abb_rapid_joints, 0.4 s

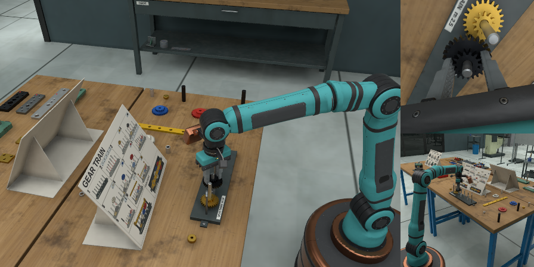R joints -34 10 90 0 80 68, 640 387 945, 0 0 -100, 57 82 0, 38. Base. Camera 313 1238 1818, 32 -73 -60, -92 -40 0
MoveAbsJ [-33.8,9.7,89.9,-0.1,80.2,68.3], vmax, fine, tool0;
g_MoveTo 38.5;
Set_base [0.0,0.0,0.0];

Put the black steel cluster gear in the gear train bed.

MoveAbsJ [-33.9,10.0,93.2,-0.2,76.5,68.4], vmax, fine, tool0;
g_MoveTo 30.3;
